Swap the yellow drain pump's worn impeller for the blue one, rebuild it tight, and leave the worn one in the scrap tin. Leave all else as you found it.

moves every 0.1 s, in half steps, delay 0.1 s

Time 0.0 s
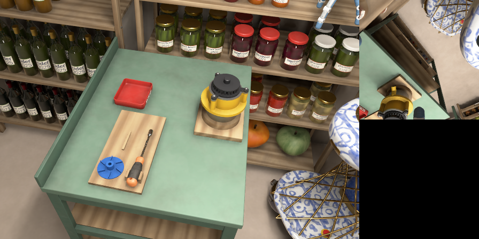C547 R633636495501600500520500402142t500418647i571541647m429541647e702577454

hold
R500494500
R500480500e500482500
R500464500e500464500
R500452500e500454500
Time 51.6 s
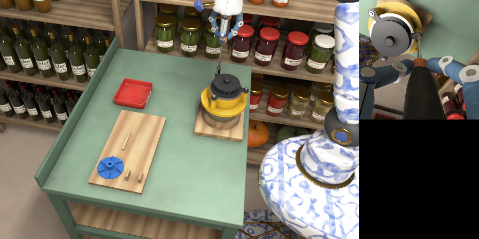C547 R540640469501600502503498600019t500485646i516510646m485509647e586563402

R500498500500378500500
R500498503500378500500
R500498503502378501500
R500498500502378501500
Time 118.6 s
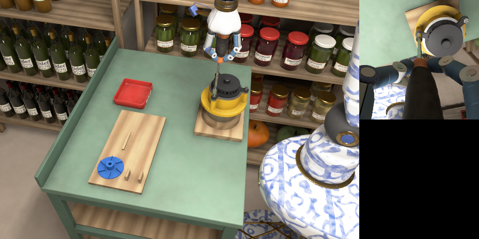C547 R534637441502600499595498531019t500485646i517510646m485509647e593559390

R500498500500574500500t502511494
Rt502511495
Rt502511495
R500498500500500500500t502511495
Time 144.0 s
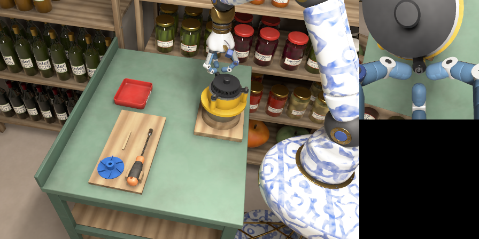C547 R540675470505599486408510537020t500482633i515509632m484509632e571574416

R500512500491510495500
hold
hold
hold
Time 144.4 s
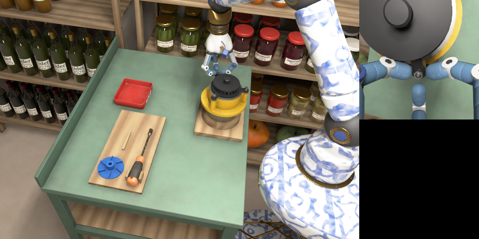C547 R540677469507598481410514540020t500482633i515509632m484509632e570576419

Rt500504500i497498500m503498500
R500500500t500505500i496498500m504498500
Rt500505500i496498500
Rt500504500i496497500m504498500
Rt500504500i496497500m504498500
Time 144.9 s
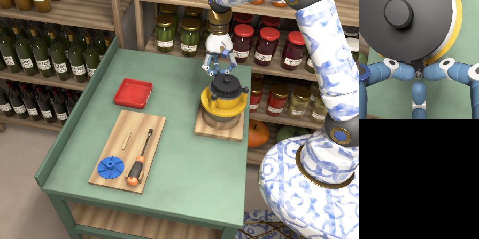C547 R540677469507598481409514540012t500487633i512507633m487507632e570576419

Rt500504500i496497500m504498500
Rt500499500i495498500m504498500
Ri500500499m504498500
Rt500502498i497499497m502499498
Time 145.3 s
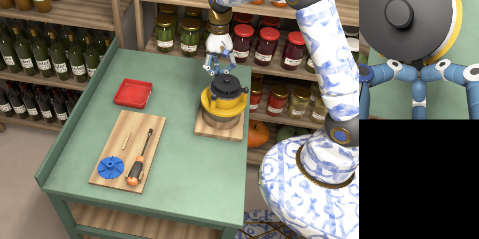C547 R540677470507598481409514540006t500488633i509505633m491505633e570576418

Rt500505497i495497495m505498496
Rt500506497i492496495m506497495
Ri494496496m505497496
hold
Rt500505497
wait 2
R500500500498472506500
R500500500496442512500
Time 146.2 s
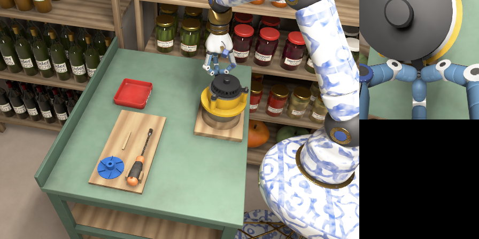C547 R540677469507598481407513533006t500489633i509506633m491505633e570576419

R500500500494428513500i493496495
R500500500496432512500t500506497m506496496
R500500500498458509500t500506496i492495494m507496495
R500498500
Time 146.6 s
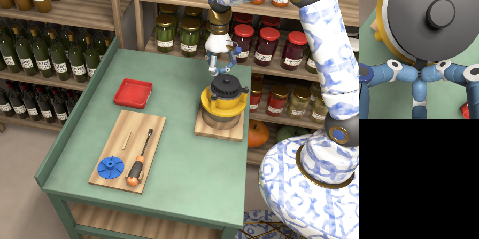C547 R540677469507598481401505490006t500489633i509506633m491506633e573576421

R500496500t500505497m505496496
R500496500500500500500t500504497i493496495
Rt500505497i493496494
R500496500i492495494m506496496
Rt500506496i491495493m506496495
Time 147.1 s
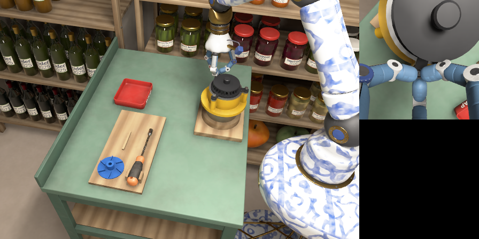C547 R540677469506598481401504489005t500489633i509505633m491506633e573576420

R500494500
R500492500
R500490500
R500494500t500504498i495497497m506497497
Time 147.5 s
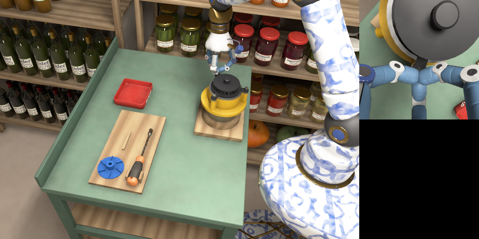C547 R540675469506598481401504489000t500492631i505503630m493504631e573575420

R500498500
Rt500503502i498499502m502499502
Rm503498502
Rt500500501i500500501m500500501
Rt500500498i499499498m501499498
R500498500t500497498i502501498m498501498
R500494500t500493499i507504499m494503499
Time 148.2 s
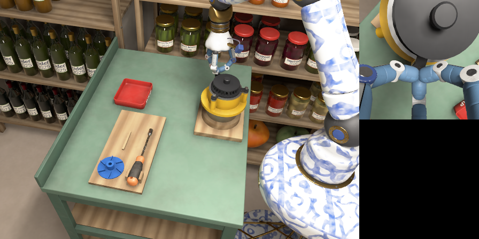C547 R540675469506598481401504489001t500491633i507504632m492504633e573575420

R500486500t500491500i509505500m492505500
R500482500506506502500
R500480497526528506500
R501480496538544507500
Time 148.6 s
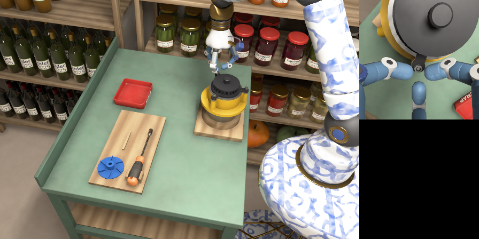C547 R540672470503599488400503497019t500482633i515508632m485509633e576572416

R502484494526542506500
R501490498509530502500
hold
R500498500500504500500
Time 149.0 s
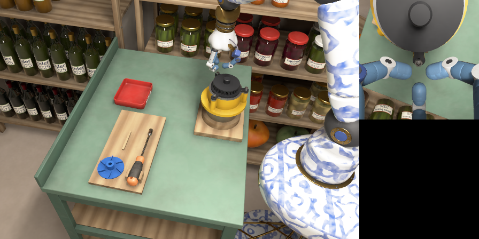C547 R540670470500600500402500520020t500482633i515509633m484509633e578568409

hold
hold
R498486493
R495472481
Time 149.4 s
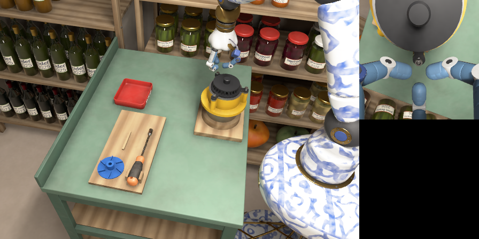C547 R540669469500600500402500520020t500482633i515509633m484509633e579567408

R489470453
R485476426
R481486410
R482498408
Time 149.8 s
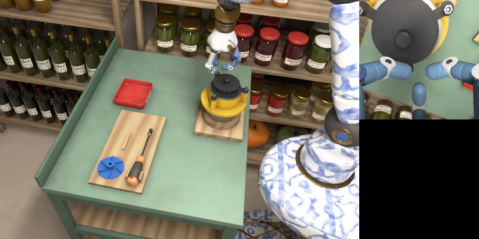C547 R537664455500600500402500520020t500482633i515509633m484509633e583563400

R483514419
R485524436
R490526461
R498524483
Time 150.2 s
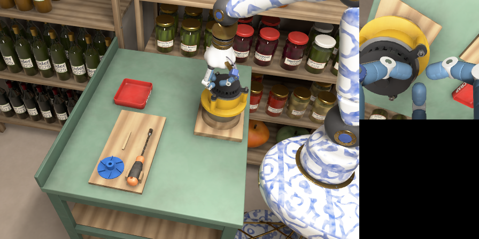C547 R534668442500600500402500520020t500482633i515509633m484509633e585561395

R501514496
hold
hold
R499504502504490495500
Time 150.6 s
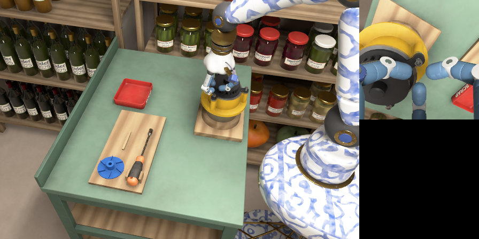C547 R534670441500600500402500520020t500482633i515509633m484509633e584562395

R497508500509480492500
R498514499512472489500
R498518499511468486500
R500524500509476489500
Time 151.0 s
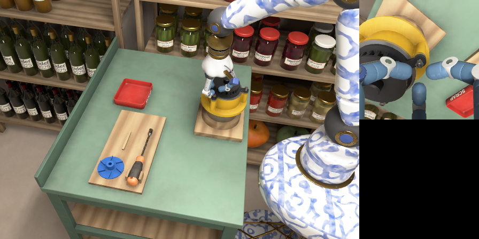C547 R534672441507599508400507502020t500482633i515509633m484509633e581563395

R500526500505486494500
R500520500
R500514500
hold
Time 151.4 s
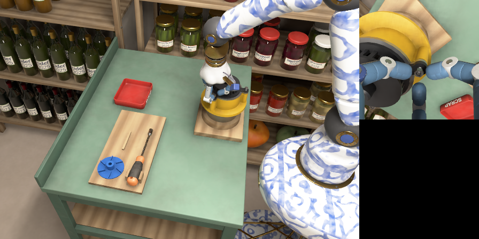C547 R534677441509599510401510496020t500482633i515509633m484509633e579564396

hold
hold
Rt500506500i496498500m505497500
hold
Ri496498500
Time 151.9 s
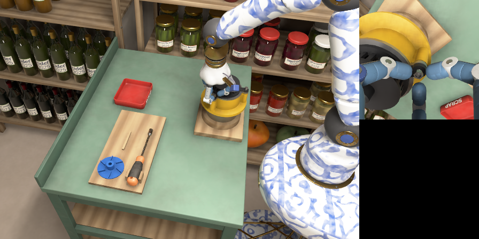C547 R534677441509599510401510496016t500484633i514508633m486508633e579564396

Rt500505500i496497500m505497500
Rt500505500i496497500m505497500
Rt500500499i496497500m505497500
Rt500499499i495498500m501500499
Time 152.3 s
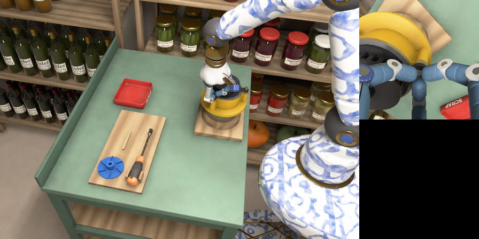C547 R534677441509599510401510496005t500489633i510505633m491505634e579564396

Rt500502498i497499498m503498497
Rt500505498i496499496m505497495
hold
Ri496498496
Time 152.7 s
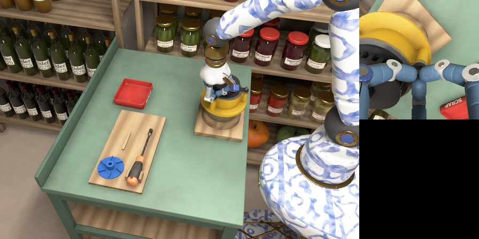C547 R534677441509599510401510496005t500489633i509505632m492505633e579564396

Rt500505497m506495495
Rt500506497i495497496m507495495
Rt500506496i494496495m508494494
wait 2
R500500500
R500498500
hold
R500496500
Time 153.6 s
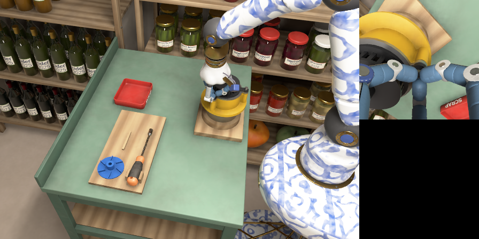C547 R534677441509599510401510496004t500489633i509505632m492505633e579564396

hold
hold
hold
R500498500
R500494500
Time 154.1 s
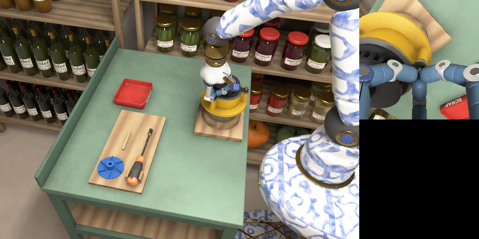C547 R534676441509599510401510496004t500489633i509505632m492505633e579563396

R500492500
R500494500
Ri494496496m507493494
hold
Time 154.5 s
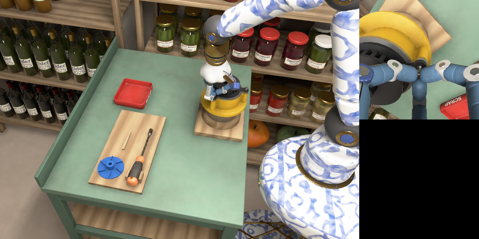C547 R534675441509599510401510496004t500489633i509505632m492505633e580563395

hold
R499484502
R495466506
R477450522499500502500
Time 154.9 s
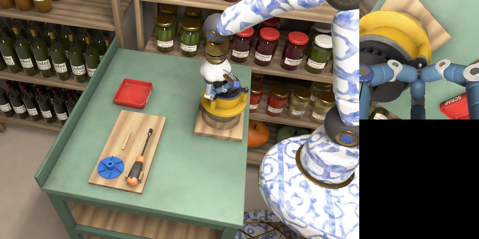C547 R534672442509599510401510496004t500489633i509505633m491503633e581563395

R456444539496500502500
R435460558493500505500
R423486569492500507500i494495495m508496495
R421512575492500507500
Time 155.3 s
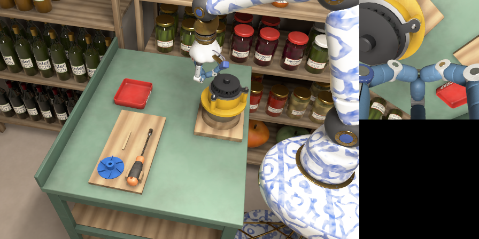C547 R521663452506600506400506496004t500489633i509505633m491503633e574567401

R425532570494500508500
R442564553497500507500
R460592537498500506500
R473608524
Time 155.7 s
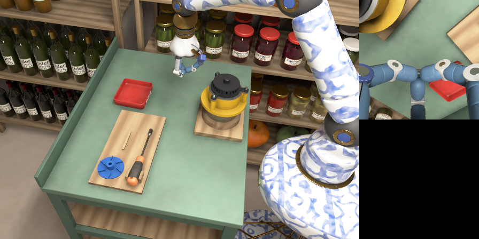C547 R508676464503600502400503496004t500489633i509505633m491503633e561578413

R481614518499500504500
R483614515
R486612514i494495494m508497494
R487604513499500502500
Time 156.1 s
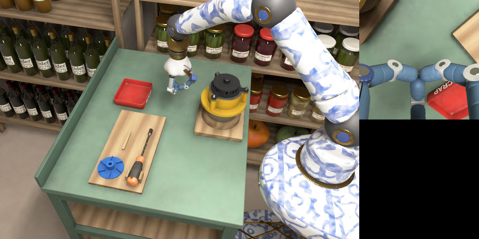C547 R505699468501600501400501496004t500489633i509505633m491503633e553591421

R488592511
R492576507500500503500
R496560502
R499540502
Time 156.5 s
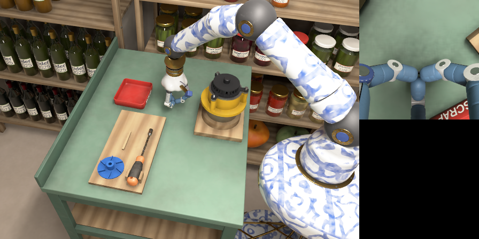C547 R503716469501600500400501496004t500489633i509505632m491503633e548601426

R500524500t500505497i496496496m506499496
R500510500
Ri495495496
R500504500i494495495m506498496
